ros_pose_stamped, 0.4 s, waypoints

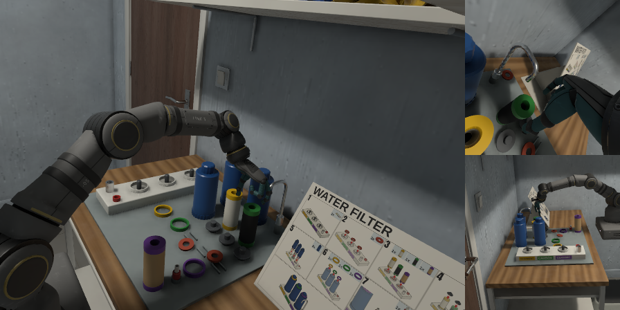R 618 46 169, 2 1 -100, 36 -93 0, 46, tips 13 -3 104, 13 73 99, 5 37 62. Base. Camera 66 -475 608, 61 69 -39, 78 -62 12
pose: {position: {x: 0.6178, y: 0.0457, z: 0.1695}, orientation: {x: -0.983, y: -0.184, z: -0.009, w: 0.002}}
gripper: {position: 0.0457}
thumb: {thumb_x: 0.0127, thumb_y: -0.0031, thumb_z: 0.1044}
index: {index_x: 0.0130, index_y: 0.0733, index_z: 0.0990}
middle: {middle_x: 0.0053, middle_y: 0.0370, middle_z: 0.0623}
base: {forward: 0.0000, left: 0.0000, turn_left: 0.000}

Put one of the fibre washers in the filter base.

pose: {position: {x: 0.5934, y: 0.0400, z: 0.2025}, orientation: {x: -0.979, y: -0.205, z: -0.023, w: 0.005}}
gripper: {position: 0.0363}
thumb: {thumb_x: 0.0130, thumb_y: 0.0026, thumb_z: 0.0988}
index: {index_x: 0.0129, index_y: 0.0712, index_z: 0.0942}
middle: {middle_x: 0.0053, middle_y: 0.0369, middle_z: 0.0629}
base: {forward: 0.0000, left: 0.0001, turn_left: 0.000}
